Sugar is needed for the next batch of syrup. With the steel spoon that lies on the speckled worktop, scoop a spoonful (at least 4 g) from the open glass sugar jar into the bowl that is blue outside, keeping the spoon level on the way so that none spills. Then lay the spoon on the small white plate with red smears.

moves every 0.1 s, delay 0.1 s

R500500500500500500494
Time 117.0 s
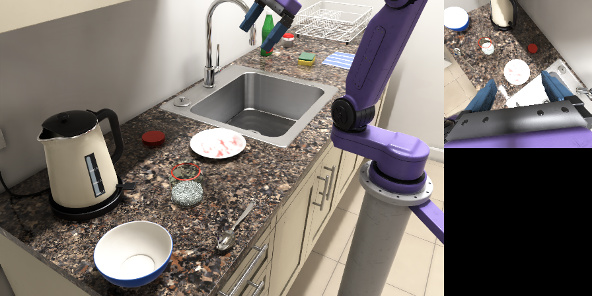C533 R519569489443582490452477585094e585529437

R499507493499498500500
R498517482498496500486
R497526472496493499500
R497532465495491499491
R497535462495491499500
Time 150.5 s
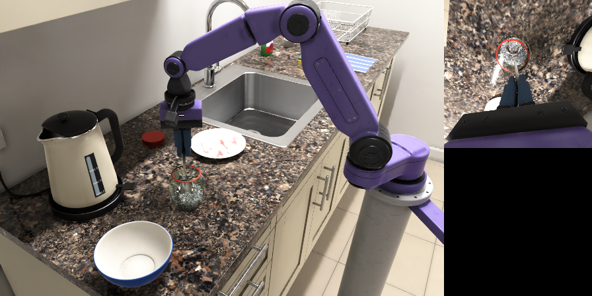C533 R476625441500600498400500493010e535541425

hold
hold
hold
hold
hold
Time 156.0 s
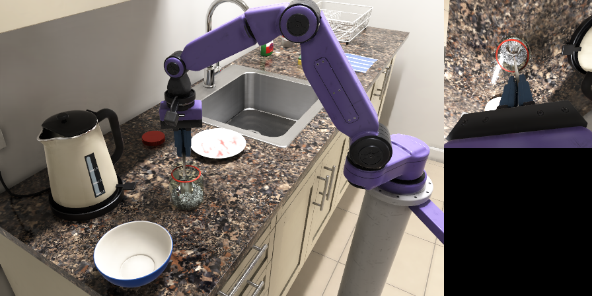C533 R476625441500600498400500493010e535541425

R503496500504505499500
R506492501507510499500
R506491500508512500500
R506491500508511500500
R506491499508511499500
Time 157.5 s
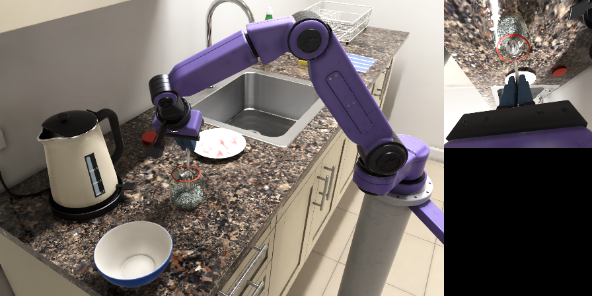C533 R480618438513585551403500525010e535543408

R500511499499500501500
R500510501495500502500
R501508502492500502500
R501506502491500502500
R500505501490500502500
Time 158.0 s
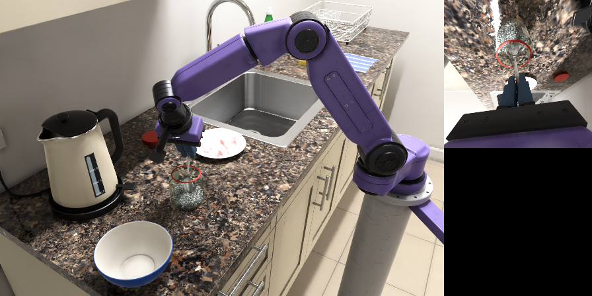C533 R480623438511589545403500524010e534543409

R500505500490500503500
R500505499490500503500
R500505499490500502500
R500506499491500502500
R500506498492500502500
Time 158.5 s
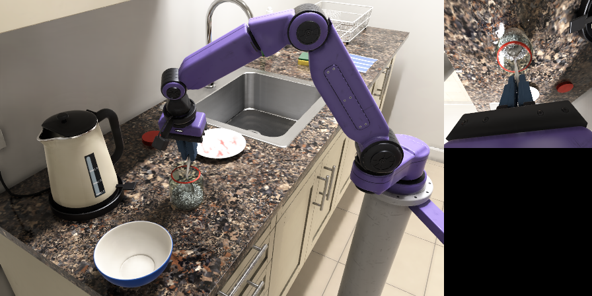C533 R480625438507595530403500524010e536541414

R500506498492500502500
R500505498494500501500
R500504498496500501500
R500503498497500501500
R500502499497500500500
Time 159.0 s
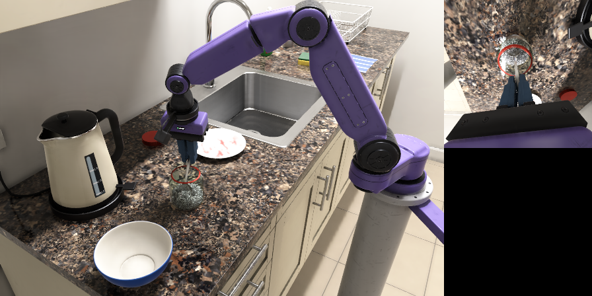C533 R480627437504599517403499524010e537540417

R500500501497500500500
R500498502496500501500
R501497504495500502500
R501497505494500502500
R501496505493500502500
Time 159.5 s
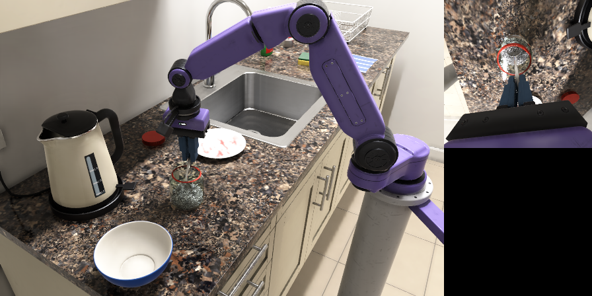C533 R480626438502599511403500524010e538540419

R502496505492500502500
R502497506492500502500
R502497506491500502500
R502497507490500502500
R501497507489500503500
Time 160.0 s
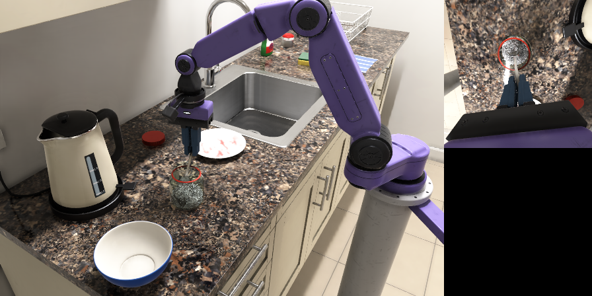C533 R481624442498600493403500524010e539538425

R502498507488500503500
R502499507489500503500
R501500505493500502500
hold
hold
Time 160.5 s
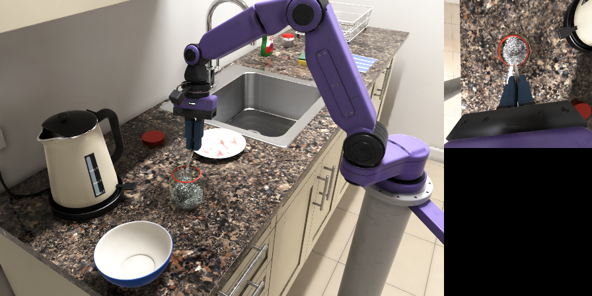C533 R482624445494597476403500524010e540538432

hold
hold
hold
hold
hold
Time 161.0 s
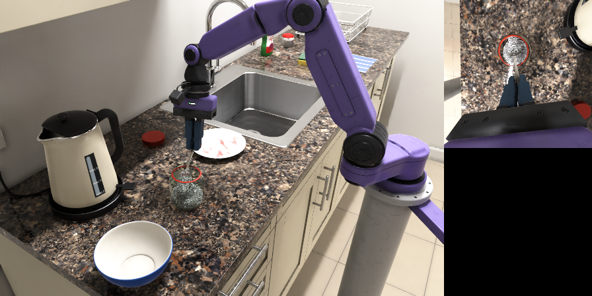C533 R482624445494597477403500524010e540538432

hold
hold
hold
hold
hold
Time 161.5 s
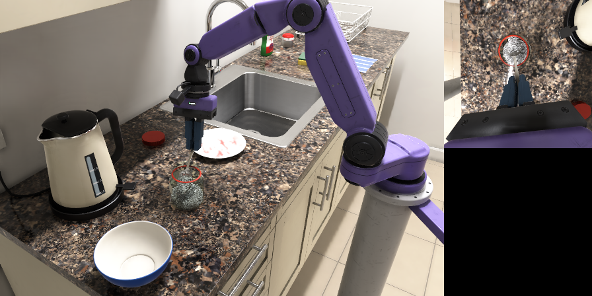C533 R482624445494597477403500524010e540538432

R502499502495500501500
R503499505491500502500
R503499508491501503500
R503498508492500502500
R502497509492500502500
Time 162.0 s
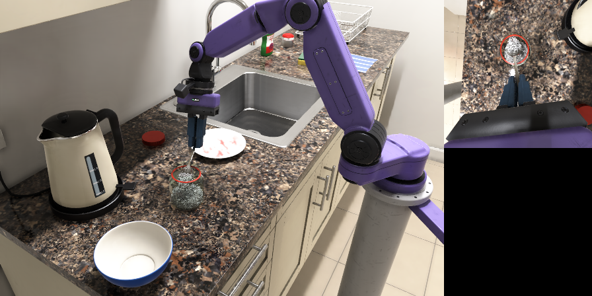C533 R483624447491594467403500525010e540539436

R501496508492500502500
R502499507490500503500
R502502505488500503500
R501503505486500503500
R501504504486500504500
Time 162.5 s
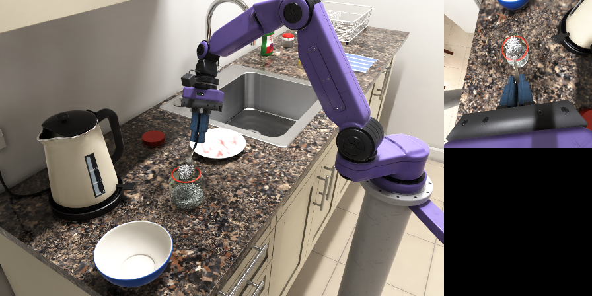C533 R484623451487586450403500524010e538541444

R501506502486500504500
R500506501487500503500
R500502500488500503500
R500498499490500503500
R500491499494500502500
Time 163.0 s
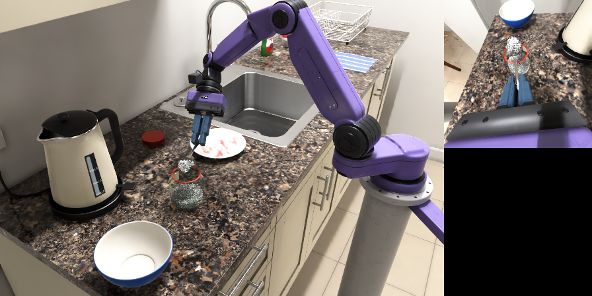C533 R484625452482568429403500524010e535546455

R500486499497500501500
R500490499499500500500
hold
hold
hold
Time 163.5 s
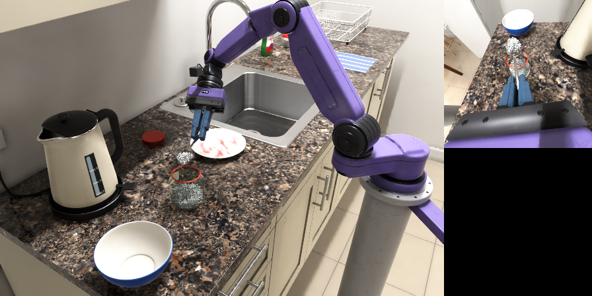C533 R484621451481565426403500524010e536546456

hold
hold
hold
hold
hold
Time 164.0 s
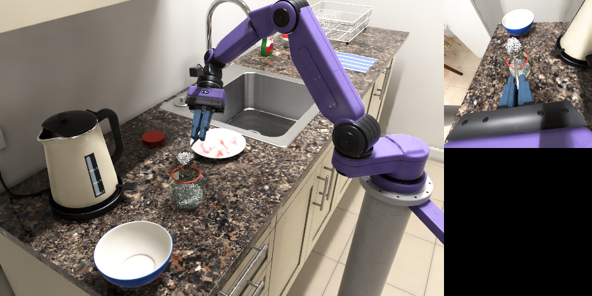C533 R484621451481565426403500524010e536546456

hold
hold
hold
hold
hold
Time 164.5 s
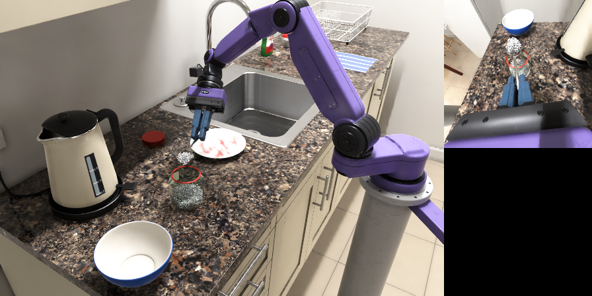C533 R484621451481565426403500524010e536546456

hold
hold
hold
hold
hold
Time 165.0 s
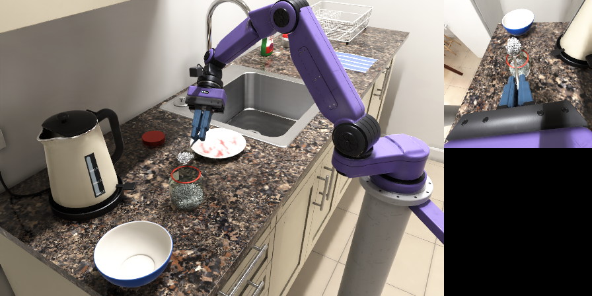C533 R484621451481565426403500524010e536546456

hold
hold
hold
hold
hold
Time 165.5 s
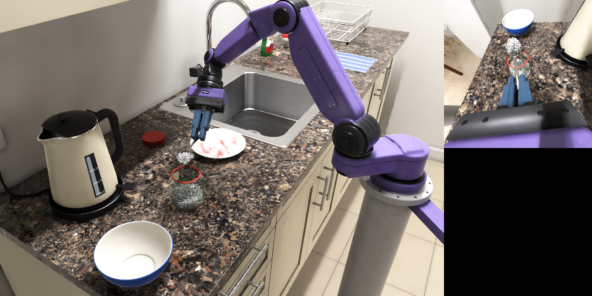C533 R484621451481565426403500524010e536546456

hold
hold
hold
hold
hold
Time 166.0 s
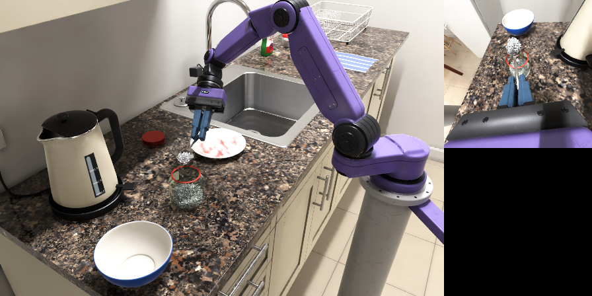C533 R484621451481565426403500524010e536546456

hold
hold
hold
hold
hold
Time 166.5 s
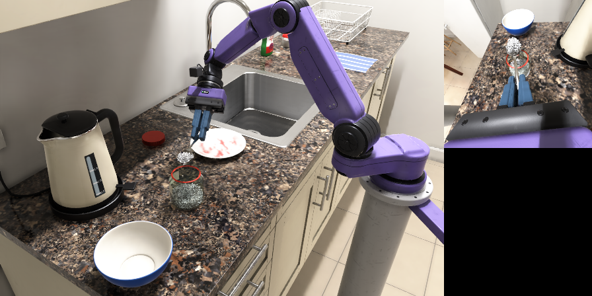C533 R484621451481565426403500524010e536546456

hold
hold
hold
hold
hold
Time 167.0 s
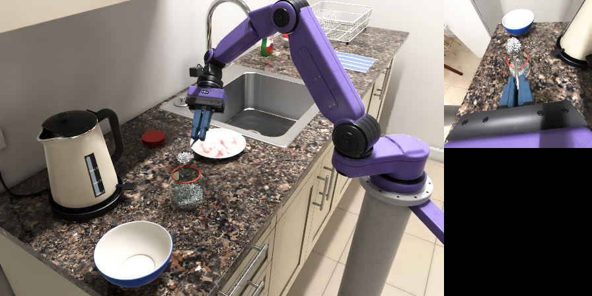C533 R484621451481565426403500524010e536546456

hold
hold
R498500493500501500500e500502493
R496500486500502500500
R493500479500503500500
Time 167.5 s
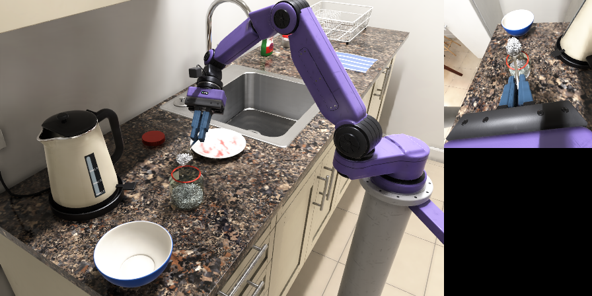C533 R483621449481565426403500525010e536546455

R492499473499504500500
R491500467499504500500
R489500463500505500500
R488500460500505500500
R488500459500506501500
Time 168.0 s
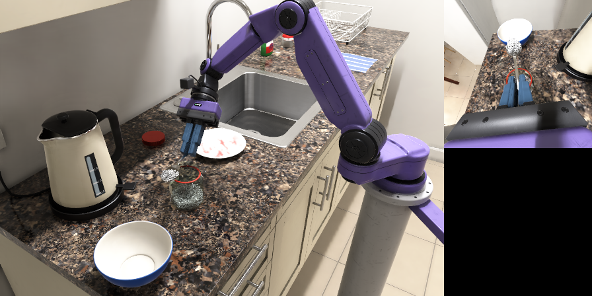C533 R478621432475565428406500533010e536543444

R488500458499506500500
R488499459499505500500
R488499460500505500500
R488500461500505500500
R490500465500505500500
